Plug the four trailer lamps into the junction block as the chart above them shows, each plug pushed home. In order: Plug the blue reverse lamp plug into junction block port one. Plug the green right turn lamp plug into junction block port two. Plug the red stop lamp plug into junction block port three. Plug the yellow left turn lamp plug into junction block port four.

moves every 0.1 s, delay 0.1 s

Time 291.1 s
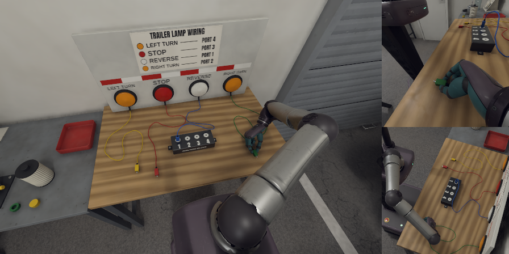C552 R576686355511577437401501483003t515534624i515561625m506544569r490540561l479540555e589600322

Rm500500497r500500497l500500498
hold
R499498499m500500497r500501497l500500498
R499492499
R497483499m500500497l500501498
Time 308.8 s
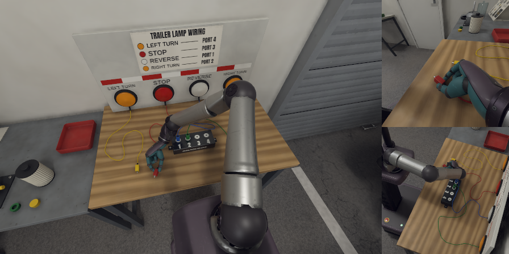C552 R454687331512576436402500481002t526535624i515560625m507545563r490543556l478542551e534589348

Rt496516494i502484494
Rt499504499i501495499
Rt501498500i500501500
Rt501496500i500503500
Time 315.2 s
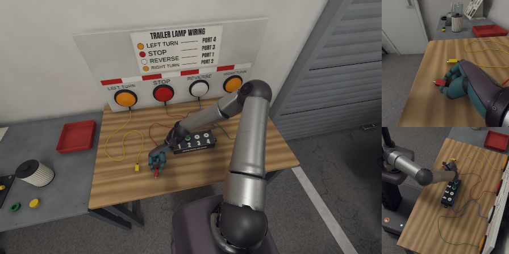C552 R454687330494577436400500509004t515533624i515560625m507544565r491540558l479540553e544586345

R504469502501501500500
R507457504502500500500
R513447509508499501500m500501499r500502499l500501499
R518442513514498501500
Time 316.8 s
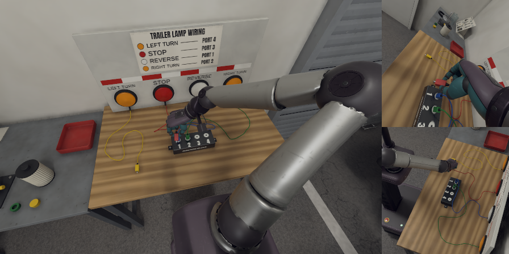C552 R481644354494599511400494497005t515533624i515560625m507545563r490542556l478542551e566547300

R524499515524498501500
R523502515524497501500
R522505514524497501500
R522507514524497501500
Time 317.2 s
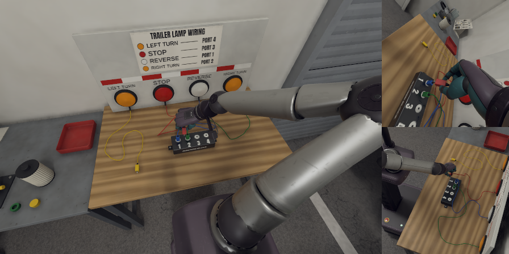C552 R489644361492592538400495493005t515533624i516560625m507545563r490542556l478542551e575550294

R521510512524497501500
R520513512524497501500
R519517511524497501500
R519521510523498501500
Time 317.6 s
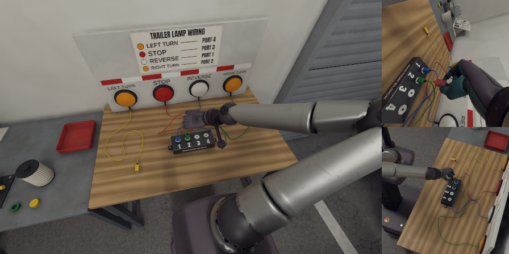C552 R496647366490578561401497488004t515533624i516560625m507545563r490542556l478542551e587561292

R518530510519498501500
R517538509515499500500
R512542506
R507539502
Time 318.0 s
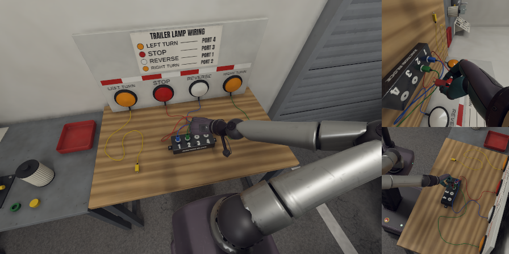C552 R502658370488563577401499485005t515533624i516560625m507545563r490542556l478542551e599579295

R503528500501500500500
R501518499
hold
R499503499
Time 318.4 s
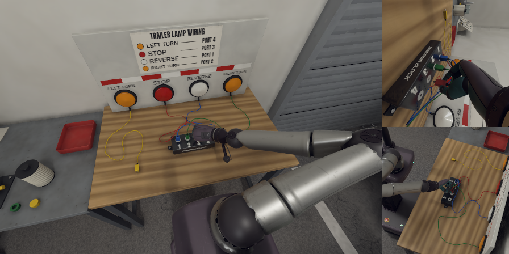C552 R504667371488561578401499485004t515533624i516560625m507545563r490542556l478542551e601587297

hold
hold
hold
hold
hold
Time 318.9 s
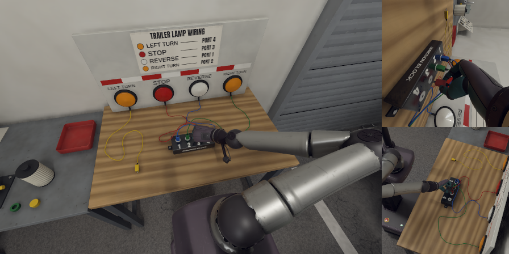C552 R504668371488561578401499485004t515533624i516560625m507545563r490542556l478542551e601587298

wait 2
R499501499499500501500
R497502499496500502500
R497503500495500503500
R497503500
R499504500
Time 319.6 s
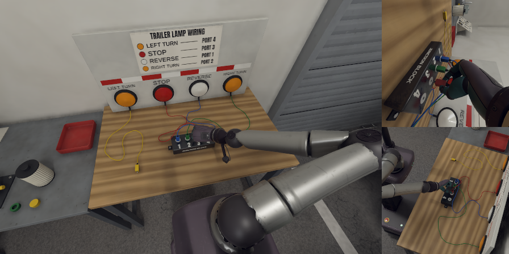C552 R503669371486564575401496485005t515533624i516560625m507545563r490542556l478542551e601588298

R499505499
R500505499
R500504499
R500504499
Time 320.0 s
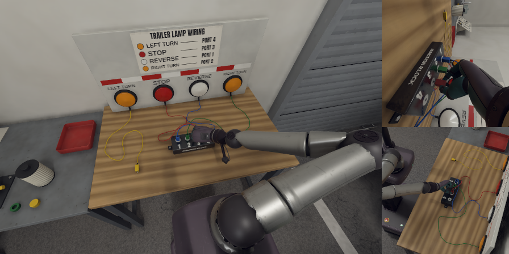C552 R503670371486565575401496485004t514533624i516560625m507545563r490542556l478542551e601590299

R500504499
R499505500
R500500499
R500499500
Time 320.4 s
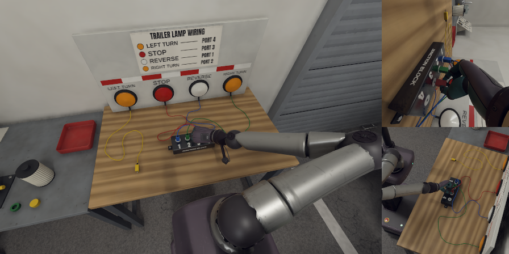C552 R503671371486564575401496485004t513533624i516560625m507545563r490542556l478542551e601591300

R500498500
hold
hold
hold
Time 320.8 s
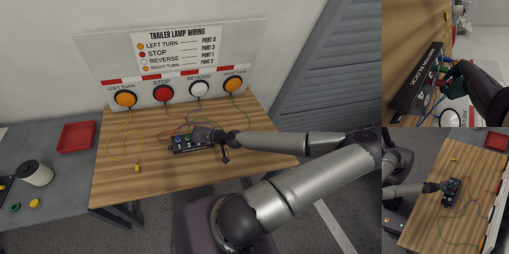C552 R503671371486565575401496485004t515533624i516560625m507545563r490542556l478542551e601590299

Rt504525490i505474488
R500500499499500502500t506534484i507466481
R502502500499500506500t506536483i508464480
R503503500498500507500t506537482i508464480
R503504500499500507500
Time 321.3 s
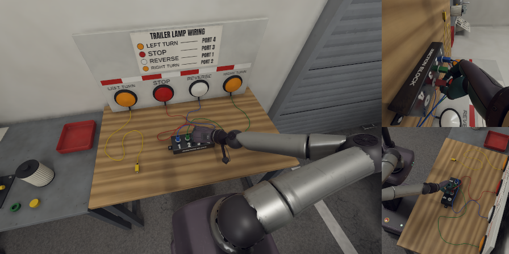C552 R503671371483565574401491485004t514534624i516560625m507545563r490542556l478542551e604596297

R502505500499500505500
R501507500499500504500
R501507500499500503500
R501508501499500503500
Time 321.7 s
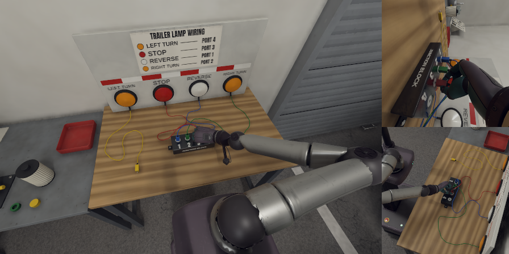C552 R503672371479564574402485485003t512534624i516560625m507545563r490542556l478542551e607604294

R502508501
R502508501499500502500t510536482r500501500
R502508501
R501509501
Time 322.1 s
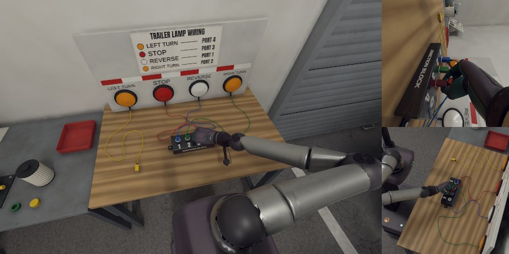C552 R503673371477564573403483485003t511535623i515560625m507545563r490543556l478542551e608608292

R500500501500500500500
Rt509535483i508462479
hold
hold
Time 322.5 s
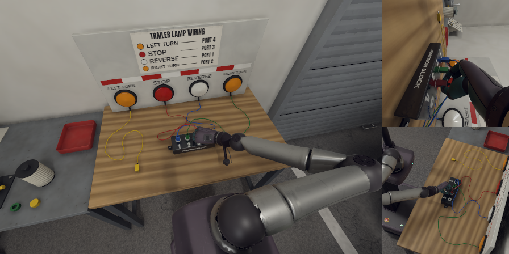C552 R503673371477564573403482485003t512535623i516560625m507545563r490543556l478542551e608608292

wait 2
R501500501500501498500
R500499501500501497500
hold
R500499501
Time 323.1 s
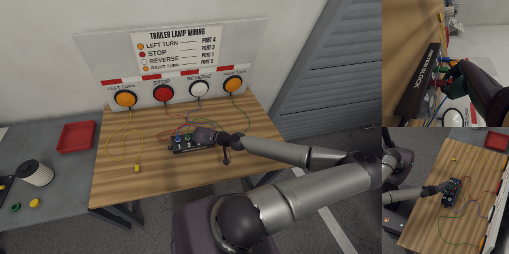C552 R503673371479565573402484485003t512535623i516560625m507545563r490543556l478542551e607605293

hold
hold
Rt503519493i503480492
Rt499500500i500499500
Rt500498500i500502500
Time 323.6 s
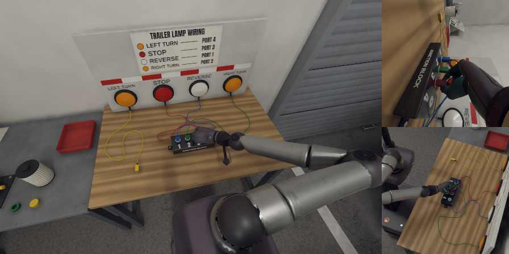C552 R503672371479565573402485486004t512534624i516560626m507545563r490543556l478542551e607604293

Rt500496500i500504500
Rt501491500i500508499m500500502r500499502l500499501
Rt502492500i499508499m500497504r500500504l501497503
Ri499505500m500498507r500498506l501498505
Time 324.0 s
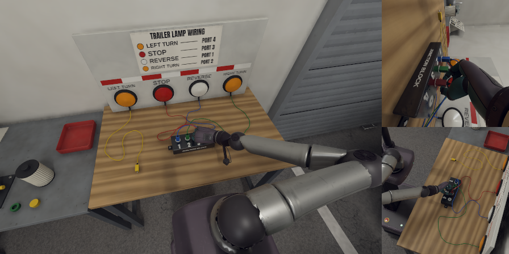C552 R504672371479565574402485486013t512528624i516567625m507545564r490543557l478541551e607604293

Rt502499500i500501500m499498508r500499503
Ri500498500m499500506r500497504l500500502
Rt501500501m499501504r500498503l500500503
Rm500501502
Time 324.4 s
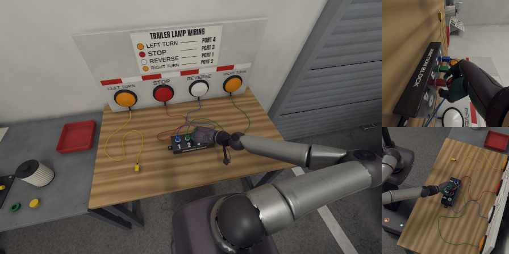C552 R504672371479565574402485486016t515525624i515570625m506542572r490540562l479539556e607604293

Rr500500502l500500503
Rm500501501
Rr500501501
R500497497r500501501
R501493492m500500501
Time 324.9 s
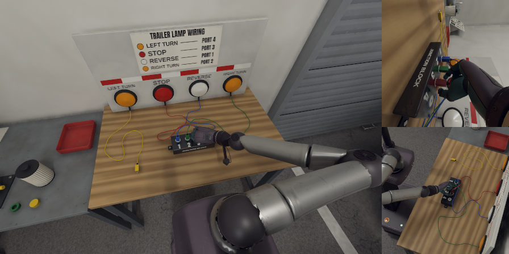C552 R504672371479565574402485486017t515524625i515569625m506544574r490540565l478539559e607604293

R498487484
R494480474
R484474468496499498500t500495500i500505500
R474472466490499497500
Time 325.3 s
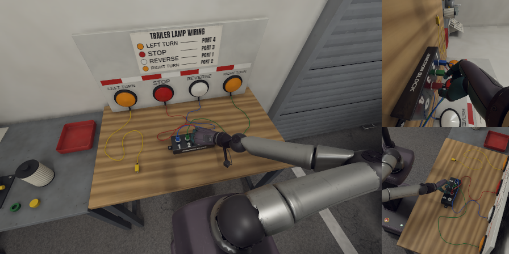C552 R502667364479565573402485486018t515524625i515570625m506543574r490540566l478539559e606596290

R465473468483498495500
R461478472480498495500
R459482476478498494500
R458485480478498494500
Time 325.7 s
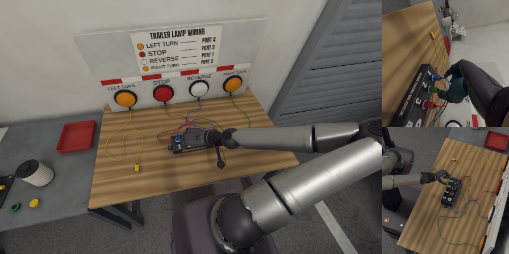C552 R490659354482580557402488487024t515519625i515574625m506544574r490540566l478539559e591569298

R458488484478498494500
R458490486478498495500
R458493488478498495500
R458494489478498495500
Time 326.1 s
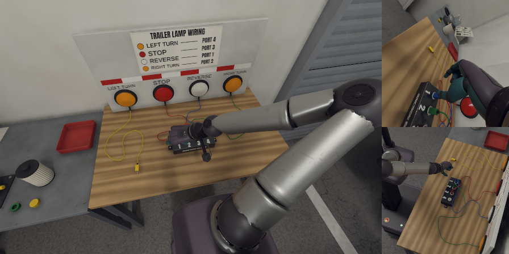C552 R475656348487593533401491487024t515519625i515574625m506544574r490540566l478539559e571554307

R459496491479498494500e446485525
R460498492479498494500e449491526
R461500493478498495500e452499528
R462502494478498495500
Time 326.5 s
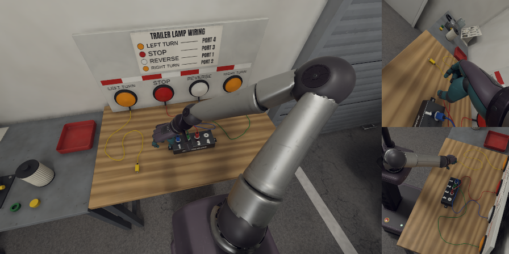C552 R462656344493599508401494487024t515519625i515574625m506544574r490540566l478539559e553551316

R463505496478498495500
R464507497479497494500
R464509498478498494500
R465510499479498495500
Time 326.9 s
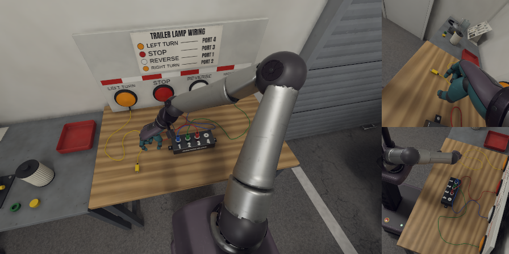C552 R449658342499598481401497485024t515519625i515574625m506544574r490540566l478539559e539556327

R467513500478498495500
R469516501479498495500
R470520501478498494500
R472523502479498494500
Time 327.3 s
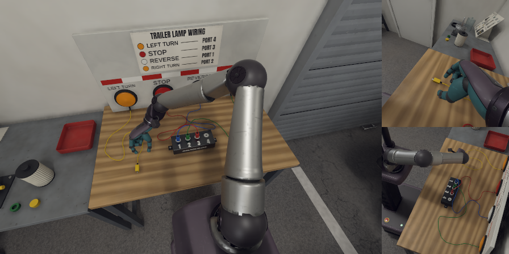C552 R438663342506590457401498484024t515519625i515574625m506544574r490540566l478539559e527569339

R475527503480498495500
R480530504483498496500
R486530503488499497500
R492526502
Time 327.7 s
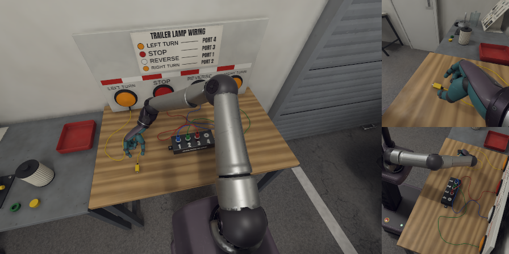C552 R430672342512578439402500481024t515519625i515574625m506544574r490540566l478539559e516585347

R497518501
hold
R501503499500500500500
hold
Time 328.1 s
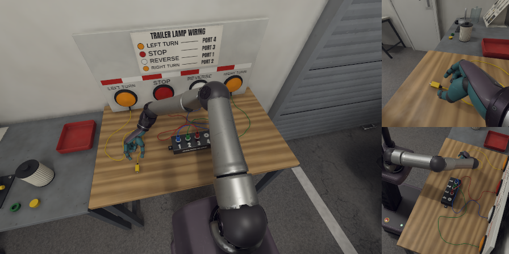C552 R429677343512577437402500481024t515519625i515574625m506544574r490540566l478539559e514590348

hold
R501499500
R501500496
R502502490500501501500
R502507484500502501500
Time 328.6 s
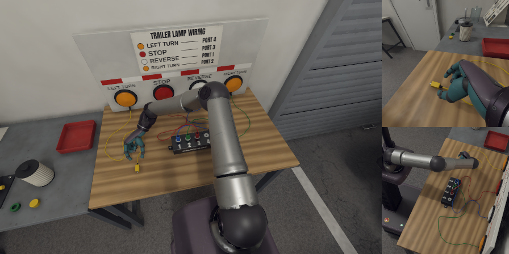C552 R429678342512577437402500481024t515519625i515574625m506544574r490540566l478539559e514590348

R503513482500503501500
R502518484t500505500i500496500
R502519489
R502517494i500496500
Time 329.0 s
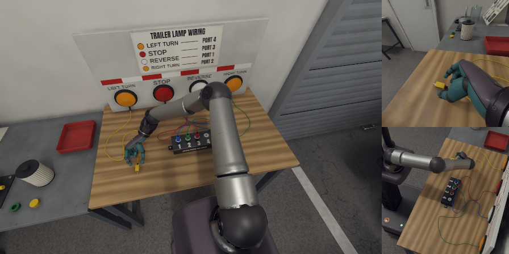C552 R430683337510576436401500484020t515523625i515572625m506543574r490540566l478539559e515591349

R501513497t500508498i500495499m500500499
R501507499t500501500i499500500m500501500
R501503499t500499500i499500500m500500501
Ri500501501m500500501
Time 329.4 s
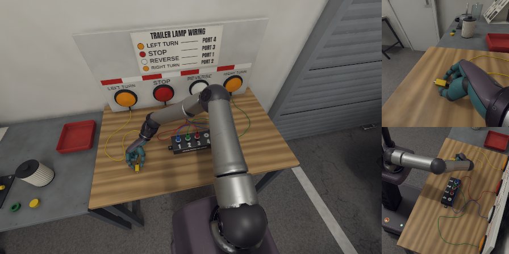C552 R430686336510577436401500484016t515526624i515570625m506544574r490540566l478539559e515594349

hold
Rt500505500i500495500
Ri500494500
Rt500505500i500494500
Rt500504500i500494500
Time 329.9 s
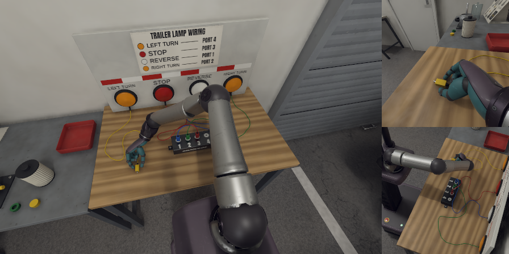C552 R430687336510577436401500484011t515529624i515566626m506543575r490540566l478539559e515594349

Rt500504500i500494500
Rt500504500i500494500
Rt500501499i500497499
Rt501510497i502489496m500500498r500500499l501500499
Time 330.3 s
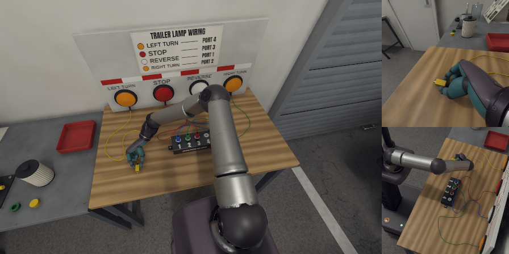C552 R430687336510577436401500484006t515531625i515561626m506543575r490540566l478539559e515594350

Rt502520493i504480492m500500497r500500497l501500497
Rt503526490i505476489
Ri504477490m500500497r500500497
Rt503525490i504476489m500500497r500500497l500500498
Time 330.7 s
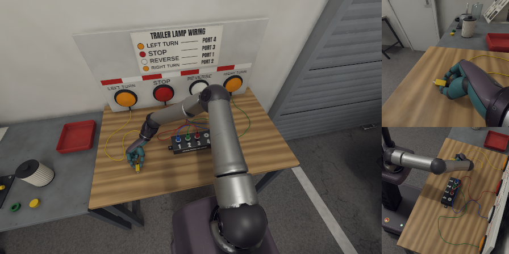C552 R430687336510577436401500484004t515532624i516559625m506544572r491540563l479539557e515594349

Rm500500497l500500498
Rm500500497r500500497l500501498
hold
Rt505524491m500500497r499500497l500501498
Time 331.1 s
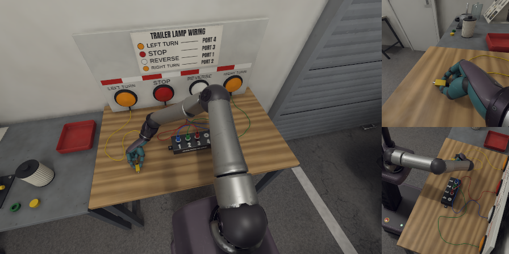C552 R430687336510577436401500484003t514533624i519560625m506544568r491540560l479540554e515594349

hold
Rm500500497r500501498l500501498
R502499500
Rt506524491m500501497r500501499l500501499
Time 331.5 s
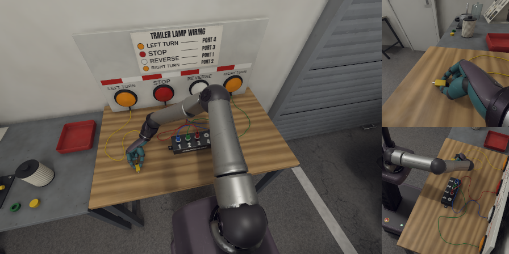C552 R430687336510577436401500484004t514533624i519559625m506544565r490541557l478541552e515594350

hold
Rr499501499
hold
hold
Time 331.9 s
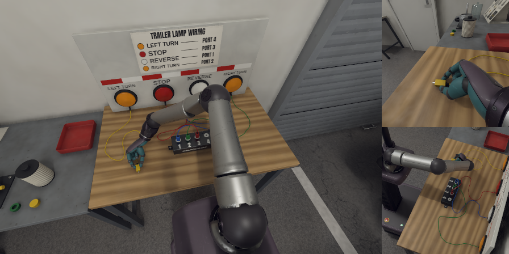C552 R430687336510577436401500484004t515533624i519559625m506545563r490542556l478542551e515594350

R501491499t506524490r500501499l500500499
R502482500
R506468502t507525490
R512457505502501500500
R521448508507500501500
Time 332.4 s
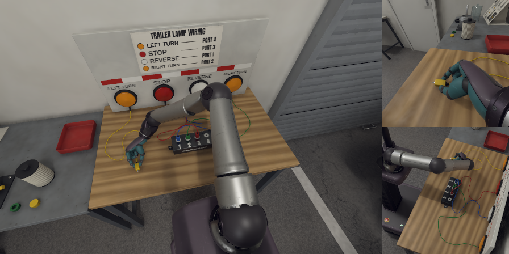C552 R431680337510577437401500484004t516533624i519560626m506545563r490543556l478542551e518587348

R529444511513500502500
R538446514518500503500
R544450517521500504500
R548457518523500504500
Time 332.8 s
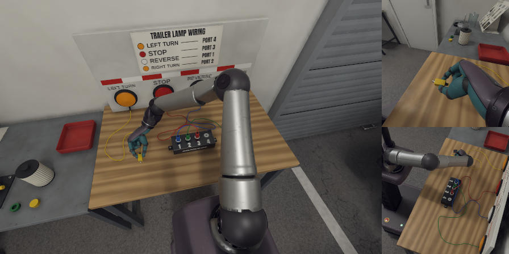C552 R441662341508586449401500485004t518533624i519560626m506545563r490543556l478542551e530567338

R549463519523500504500
R549470518523500503500
R549475518523500503500
R548479518524499503500
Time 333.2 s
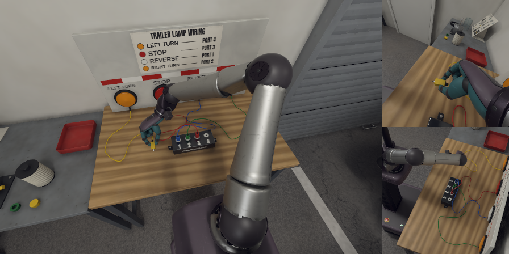C552 R457650349504597475401500485004t518533624i519560626m506545563r490543556l478542551e543553323

R548483518524499504500
R547487517523500504500
R546490516523500504500
R544493515523500504500
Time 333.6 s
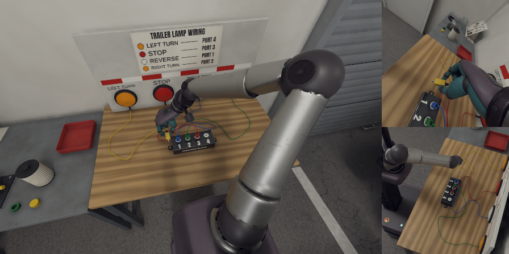C552 R473645356499600503401500485004t518533624i519560626m506545563r490543556l478542551e554546308

R543496515524500503500
R542499514524500504500
R541501514524500504500
R540504512523500504500
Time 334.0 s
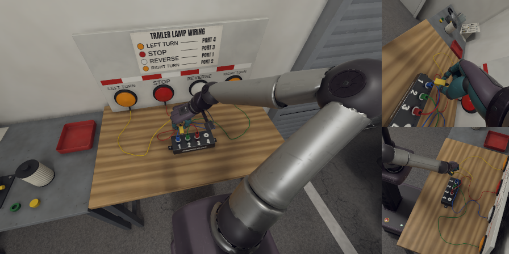C552 R487643363495595531401500485004t518533624i519560626m506545563r490543556l478542551e566546297

R538507512523500504500
R537511511523500504500
R535513511524500504500
R534517510524500504500
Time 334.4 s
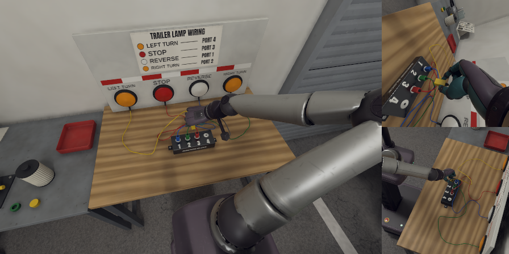C552 R500646368491583555401500485004t518533624i519560626m506545563r490543556l478542551e583556290

R532521509523500503500
R530530508519500503500t505525490
R528537507515501502500
R521541505
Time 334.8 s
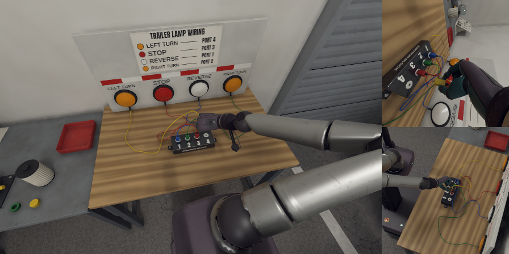C552 R511653372488566575401500484004t519533624i519560625m506545563r490543556l478542551e601578285

R513538502504500500500
R505529500
R502518500
R500508500
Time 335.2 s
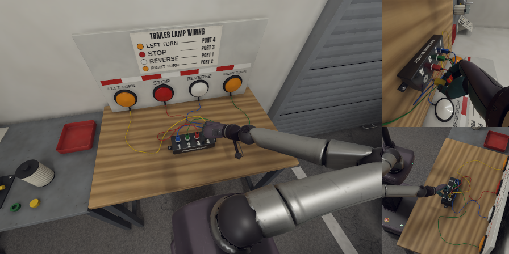C552 R516665373488561578401500484004t520533624i519560625m506545563r490543556l478542551e606590286

R500503499t501524490
hold
hold
hold
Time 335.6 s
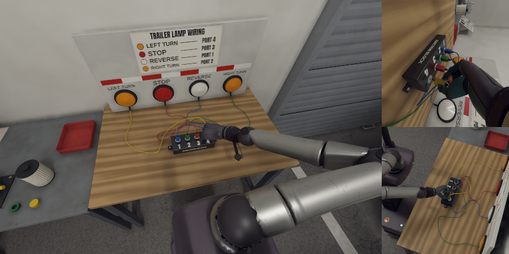C552 R516667373488561578401501485004t520533624i519560625m506545563r490543556l478542551e606591286

hold
hold
R499499499
R498499499
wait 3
